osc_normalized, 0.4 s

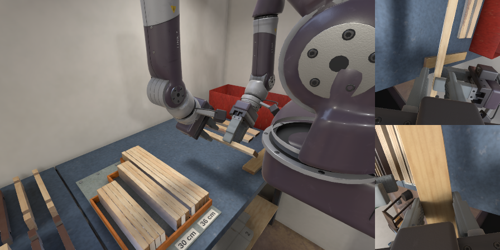R 301 -13 141, 1 68 -74, 0 -74 -68, 46. L 339 49 185, 1 -70 -71, -1 -71 70, 28. Base. Camera 31 448 456, 64 -63 -44, -71 -71 -2

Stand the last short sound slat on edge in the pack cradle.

[-0.028, 0.024, 0.010, 0.032, -0.008, -0.004, 0.23, -0.002, -0.131, -0.122, 0.000, 0.000, 0.000, 0.40, 0.000, 0.000, 0.000]
